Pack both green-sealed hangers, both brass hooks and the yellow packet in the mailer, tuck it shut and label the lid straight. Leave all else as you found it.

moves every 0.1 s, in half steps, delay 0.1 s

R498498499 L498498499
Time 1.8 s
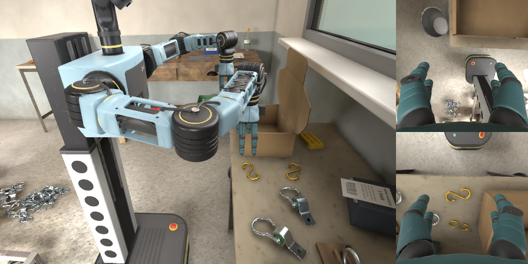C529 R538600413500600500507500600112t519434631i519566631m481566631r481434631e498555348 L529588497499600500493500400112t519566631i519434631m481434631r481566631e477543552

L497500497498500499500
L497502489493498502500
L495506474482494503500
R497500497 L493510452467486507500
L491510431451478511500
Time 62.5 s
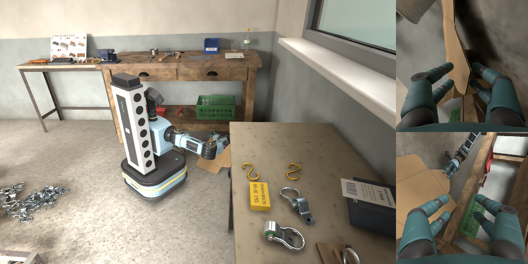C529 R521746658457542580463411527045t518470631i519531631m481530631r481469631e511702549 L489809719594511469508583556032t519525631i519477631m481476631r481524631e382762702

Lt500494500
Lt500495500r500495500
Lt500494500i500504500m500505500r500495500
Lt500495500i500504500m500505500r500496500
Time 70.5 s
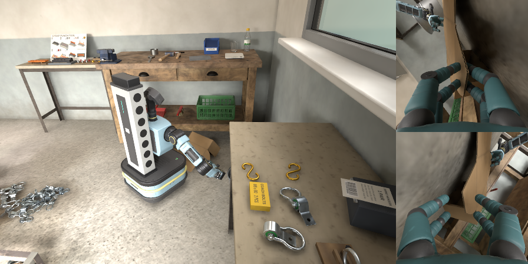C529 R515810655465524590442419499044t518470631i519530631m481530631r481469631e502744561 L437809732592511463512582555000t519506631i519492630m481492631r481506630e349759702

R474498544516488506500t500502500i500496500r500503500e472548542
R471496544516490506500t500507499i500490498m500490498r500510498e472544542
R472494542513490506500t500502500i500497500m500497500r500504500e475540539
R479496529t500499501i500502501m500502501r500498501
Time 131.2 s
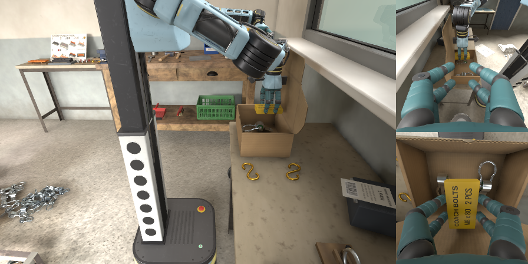C529 R570594463499600500506500600050t519467631i519533631m481533631r481467631e535528394 L576543535493542410400500508025t518521632i519479631m481480631r481521631e503509585

R500616502502504498500
R498620498
R498616496
R497602494
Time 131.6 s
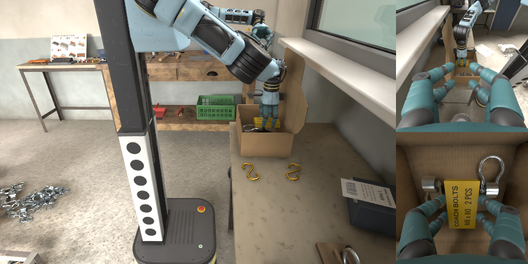C529 R570611465499600500509500600050t519467631i519533631m481533631r481467631e532534401 L576543535493542410400500508025t518521632i519479631m481480631r481521631e503509585

R497582494
R497558494t500503500i500495500m500495500r500505500
R497534494t500501500i500501500m500501500r500501500
Rt500498500i500502500m500502500r500498500
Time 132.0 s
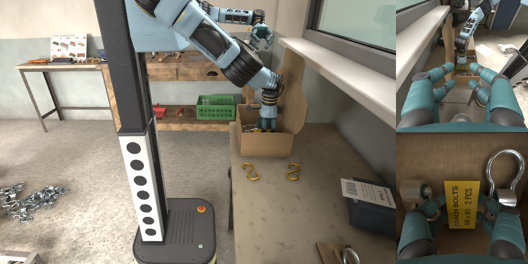C529 R570624465500600500509500600051t519467631i519534631m481534631r481466631e529538407 L576543535493542410400500508025t518521632i519479631m481480631r481521631e503509585

Rt500496500i500504500m500504500r500496500
hold
Ri500502500
hold
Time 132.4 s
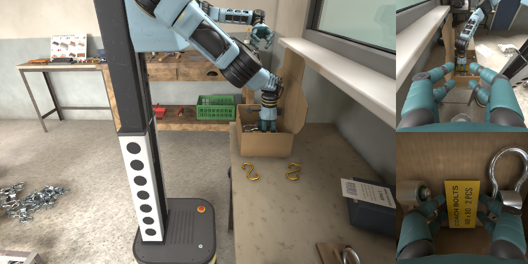C529 R570625465500600500508500600059t519463631i519538631m481537631r481463631e528538408 L576543535493542410400500508025t518521632i519479631m481480631r481521631e503509585

Rt500499500
Rr500499500
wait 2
R492454499e515484476
R486408500
R480370498
R475358497t500506500i500494500m500494500r500506500
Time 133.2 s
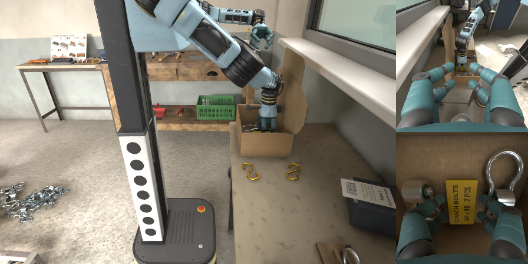C529 R569620465500600500508500600059t519462631i519538631m481538631r481462631e530537405 L576543535493542410400500508025t518521632i519479631m481480631r481521631e503509585

R475364489498504500500t500512500i500488500m500488500r500512500
R475382477498512500500t500512500i500488500m500488500r500512500
R475416459496524498500t500512500i500488500m500488500r500512500
R475450439494534499500t500512500i500488500m500488500r500513500
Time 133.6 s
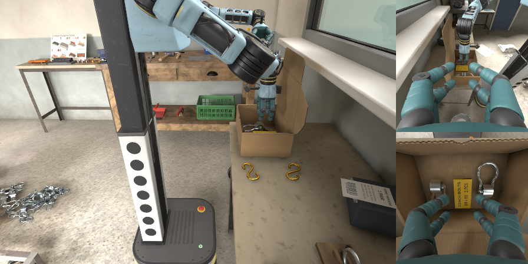C529 R566600464501600500510499599040t519472631i519529631m481529631r481471631e533531395 L576543535493542410400500508025t518521632i519479631m481480631r481521631e503509585

R475476422494544497500t500502500i500496499m500496499r500505499e486494435
R476490412492548497500t500505498i500490497m500490497r500510497
R475498410491550495500t500501500i500498500m500498500r500502500
R475500408491552495500t500505499i500494499m500494499r500506499
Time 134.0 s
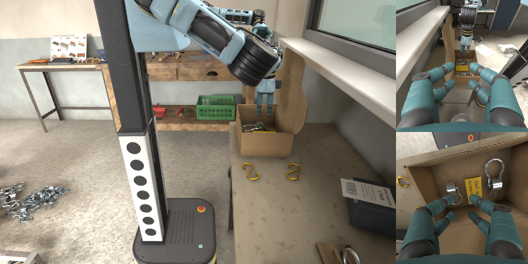C529 R562593454503600497530502595022t519481631i519519630m481519630r481481630e531530385 L576543535493542410400500508025t518521632i519479631m481480631r481521631e503509585

R475502410493552495500t500506499i500493498m500493498r500508498
R475502408491552495500t500499500i500500501m500500501r500501500
R475502408491552495500t500501500i500497499m500497499r500504499
R475502408491552495500t500499501i500502501m500501501r500499501
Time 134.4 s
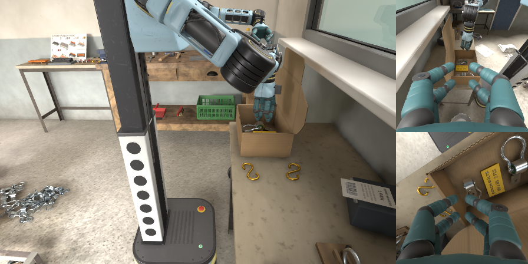C529 R559594440504600492556504583011t519486630i519513629m481513629r481488629e526530374 L576543535493542410400500508025t518521632i519479631m481480631r481521631e503509585

R475502410491552495500t500503500i500496499m500496499r500504499
R475502410491552493500t500499501i500503502m500503502r500496502
R474508412491552493500
R472512417493550493500
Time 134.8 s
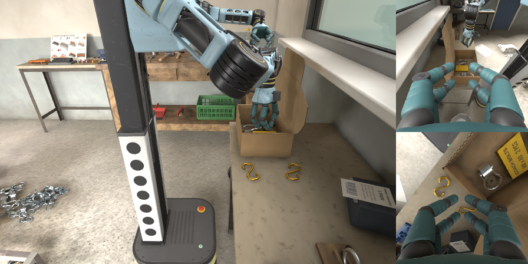C529 R555594426504599487577506564011t519486630i519513630m481512630r481489630e519530365 L576543535493542410400500508025t518521632i519479631m481480631r481521631e503509585

R469522423493550495500
R465528428493550495500m500501500
R462540434491552495500r500499500e464496472
R459546440491552495500
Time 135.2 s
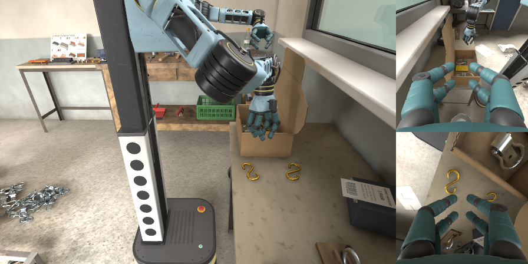C529 R551597413503598482591504541015t519484631i519516631m481516631r481485631e512529358 L576543535493542410400500508025t518521632i519479631m481480631r481521631e503510585

R457554447491552493500
R456560449493552493500
R454564451493552493500
R456562453493548495500
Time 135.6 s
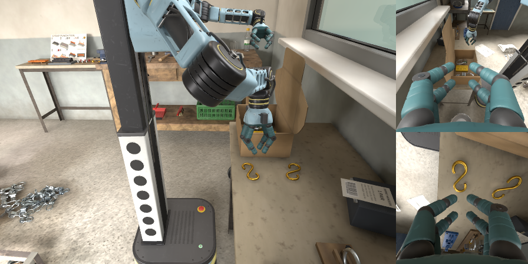C529 R545605404500597477599503513015t519484631i519516631m481516631r481484631e506529354 L576543535493542410400500508025t518521632i519479631m481480631r481521631e503509585

R466546466494536497500
hold
hold
hold
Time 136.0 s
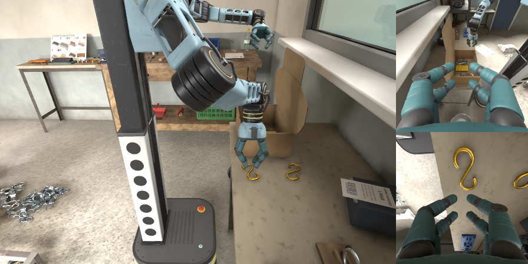C529 R540613399497597474600500492015t519484631i519516631m481516631r481484631e502531353 L576543535493542410400500508025t518521632i519479631m481480631r481521631e503509585

hold
hold
R498520498
R500542498
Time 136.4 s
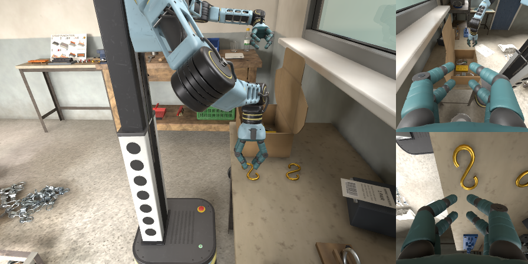C529 R539613398497597474600500490015t519484631i519516631m481516631r481484631e502531353 L576543535493542410400500508025t518521632i519479631m481480631r481521631e503509585

R500554498
R500554500
R498548500
R494540497
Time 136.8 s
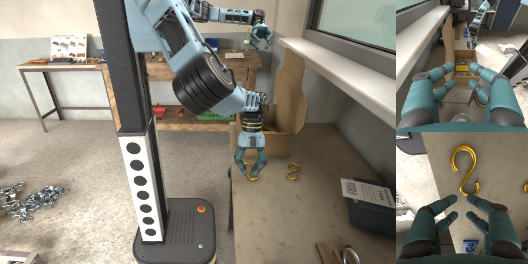C529 R540621398497596474600501490015t519484631i519516631m481516631r481484631e502534356 L576543535493542410400500508025t518521632i519479631m481480631r481521631e503509585

R468528486
R442514471
R423506463
R416502457
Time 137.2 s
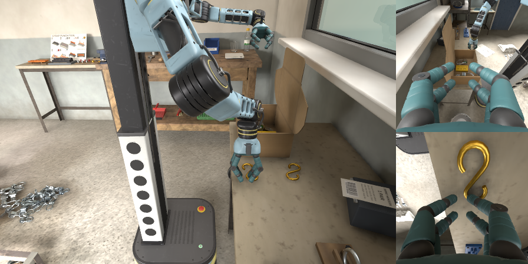C529 R535625396497597474600500491016t519484631i519516631m481516631r481484631e500535356 L576543535493542410400500508025t518521632i519479631m481480631r481521631e503509585

R419500461
R426500466
R437500479i500500499e477476477
R446500488
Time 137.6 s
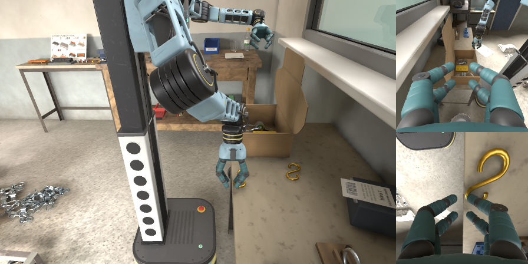C529 R523626390498597474600500491016t519484631i519516631m481516631r481484631e493530350 L576543535493542410400500508025t518521632i519479631m481480631r481521631e503509585

R465500496i500499499
hold
R498502498
R506506499i500500501
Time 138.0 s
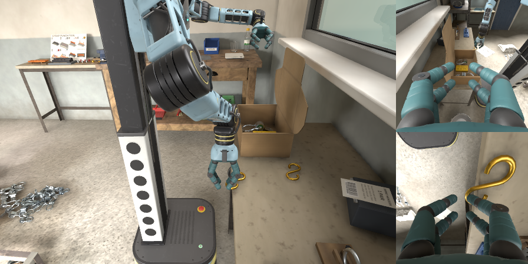C529 R517626389497597474600500491016t519484631i519516631m481516631r481484631e491528348 L576543535493542410400500508025t518521632i519479631m481480631r481521631e503510585

R508516499
R504524500
R500522498
R498514498
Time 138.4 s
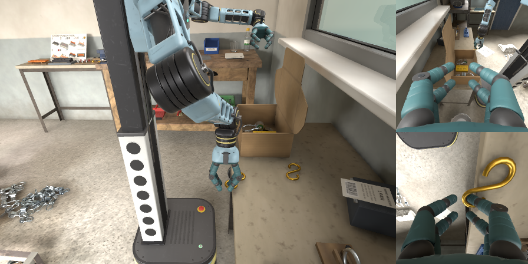C529 R519628389497597474600500490016t519484631i519516631m481516631r481484631e492529349 L576543535493542410400500508025t518521632i519479631m481480631r481521631e503509585

hold
Rt500505500i500495500m500495500r500505500
Ri500495500
Rt500505500i500494500m500495500r500505500
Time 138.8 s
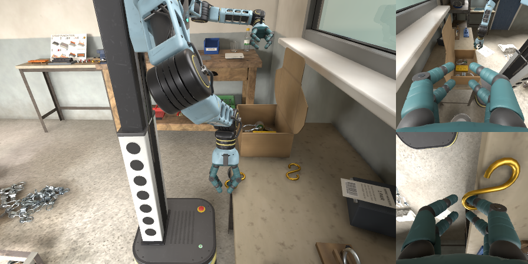C529 R518629389497597474600500491011t519487631i519514631m481514631r481486631e492530349 L576543535493542410400500508025t518521632i519479631m481480631r481521631e503509585

Rt500505500i500494500m500495500r500505500
Rt500505500i500494500m500495500r500505500
Rt500503500i500497500m500495500r500505500
Rt500502499i500496498m500497499r500503499
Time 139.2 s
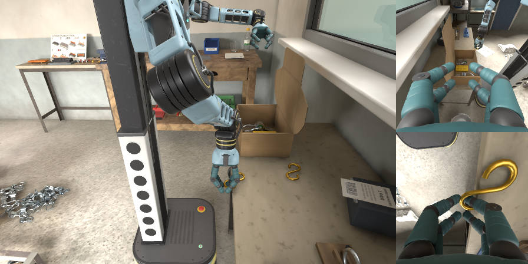C529 R518629389497597474600500491001t518492632i519509632m481508631r481492631e492530349 L576543535493542410400500508025t518521632i519479631m481480631r481521631e503509585

Rt500505497i500490495m500493496r500507496
Rt500509495i500484492m500487493r500513493
R498500500t500510495i500484492m500486492r500514492
Rr500514493
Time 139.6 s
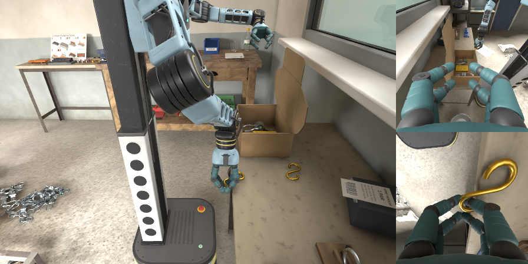C529 R518629389497597474600500491000t519495630i519503630m481506630r481494630e492530349 L576543535493542410400500508025t518521632i519479631m481480631r481521631e503509585

hold
hold
hold
R498496498
R500478498
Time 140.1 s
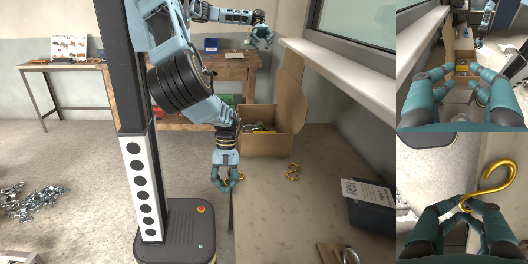C529 R518629389497597474600500491000t519495629i519503630m481506630r481495630e492530349 L576543535493542410400500508025t518521632i519479631m481480631r481521631e503509585

R504458498
R506440499
R510432499
R516428498
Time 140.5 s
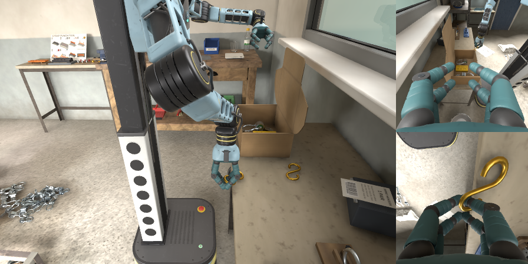C529 R519624389497597474600500491000t519495629i519504630m481506630r481495630e491528347 L576543535493542410400500508025t518521632i519479631m481480631r481521631e503509585

R524424495
R536422496
R544420495
R548418494
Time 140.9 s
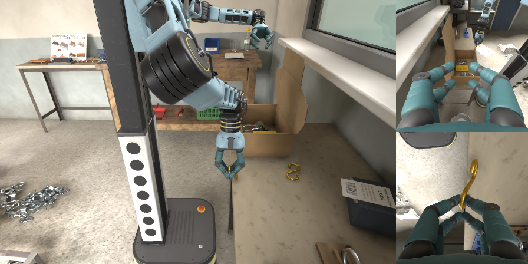C529 R522613389497597474600500490000t519495629i519504630m481506630r481495630e491523345 L576543535493542410400500508025t518521632i519479631m481480631r481521631e503509585

R546422495
R534442496
R518466498
hold
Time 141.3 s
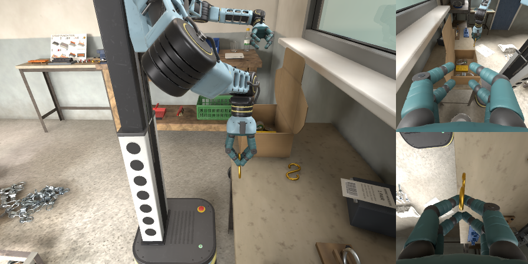C529 R530601388497597474600500491000t519495629i519503630m481506630r481495630e493519343 L576543535493542410400500508025t518521632i519479631m481480631r481521631e503509585

hold
hold
hold
hold
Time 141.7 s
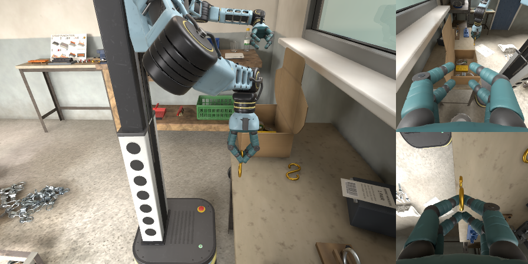C529 R531599388497597474600500491000t519495629i519503630m481506630r481495630e493518343 L576543535493542410400500508025t518521632i519479631m481480631r481521631e503509585

hold
hold
R498500500
hold
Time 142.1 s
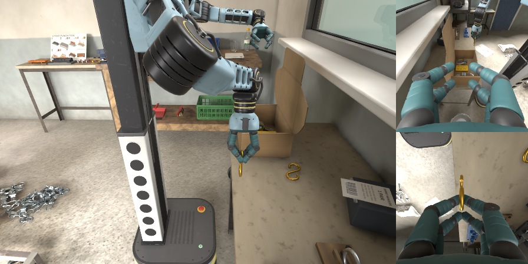C529 R531599388497597474600500491000t519495629i519504630m481506630r481495630e493518343 L576543535493542410400500508025t518521632i519479631m481480631r481521631e503509585

hold
R523472521505500493500
R547444543509498487500
R568420562512498482500
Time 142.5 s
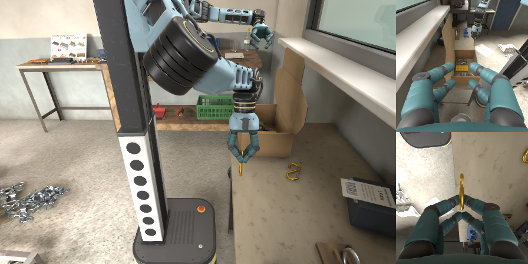C529 R531599389498597474600500490000t519495629i519504630m481506630r481495630e493518343 L576543535493542410400500508025t518521632i519479631m481480631r481521631e503509585

R575412570514496480500e544502515
R575410574514496480500
R575412574514496480500
R572424582514496480500
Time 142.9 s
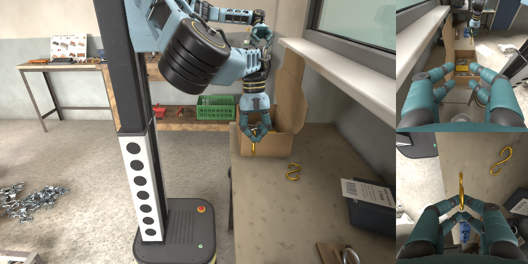C529 R543586399507598481599491492000t519495629i519504630m481506630r481495630e499519345 L576543535493542410400500508025t518521632i519479631m481480631r481521631e503510585

R569436591514498482500
R563458603512498484500
R558474616511498487500
R553490627509498487500
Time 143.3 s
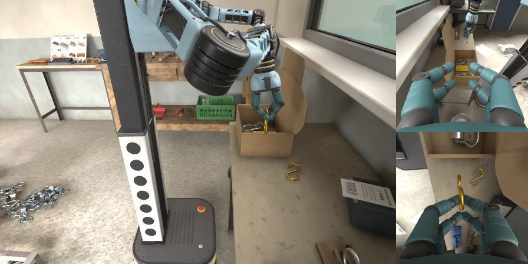C529 R554576413517598488598482492000t518495629i519504630m481506630r481495630e509523352 L576543535493542410400500508025t518521632i519479631m481480631r481521631e503509585

R550498631507498487500e576538602
R548502635507498487500e573530608
R546506636507498489500
R546506636509498489500
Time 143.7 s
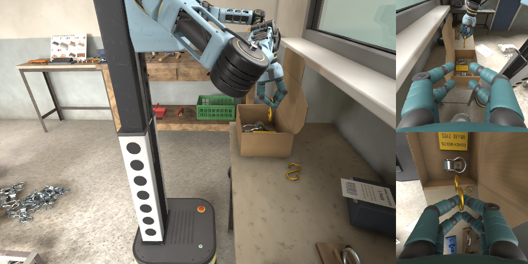C529 R563575433523597492597477492000t519495629i519504630m481506630r481495630e521529367 L576543535493542410400500508025t518521632i519479631m481480631r481521631e503509585

R544508634509498489500
R540520620509498489500
R534536601507498491500
R524562570505498493500
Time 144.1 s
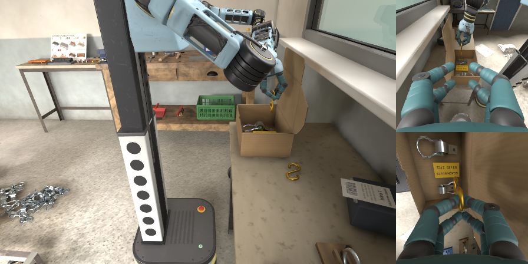C529 R571576454528596495596472492000t519495629i519504630m481506630r481495630e530532385 L576543535493542410400500508025t518521632i519479631m481480631r481521631e503509585

R515586541
R508606519e485524526
R501616506e482526518
R490612499502500504500
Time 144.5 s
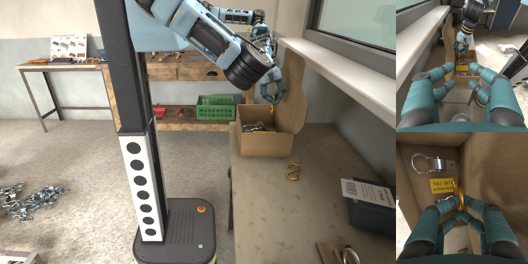C529 R574588464530595497595470492000t519495629i519504630m481506630r481495630e530535394 L576543535493542410400500508025t518521632i519479631m481480631r481521631e503509585

R475600497503500510500
R456576499503500524500
R438556501504500534500
R430546502505500544500
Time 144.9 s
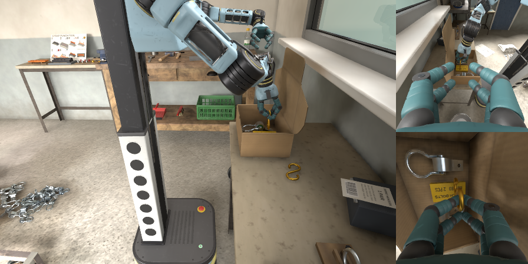C529 R572604464525597498596475492000t519495629i519504630m481506630r481495630e526539396 L576543535493542410400500508025t518521632i519479631m481480631r481521631e503509585

R432546502506500548500
R440552503506500548500
R452554502504500548500t500505498i500490495m500491496r500509496
R464556500503498544500t500504499i500492496m500493497r500507497
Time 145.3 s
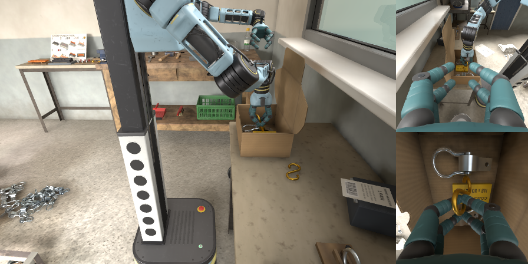C529 R561611465502600500600498491000t518494630i519505630m481506630r481495630e524542399 L576543535493542410400500508025t518521632i519479631m481480631r481521631e503509585

R472552501504500538500t500505498m500492496r500508496
R480538500503500526500t500502499i500495497m500496498r500504498
R488522499t500497500i500503500m500503500r500497500
R494508499501500506500t500493501i500508501m500507501r500493501
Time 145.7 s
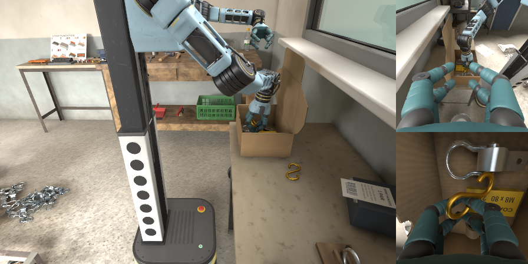C529 R556620465480598502598520492000t518494630i519506631m481506630r481494630e523543405 L576543535493542410400500508025t518521632i519479631m481480631r481521631e503509585

Rt500493501i500508501m500507501r500493501
Rt500495501i500508501
Rt500498500i500504500
hold
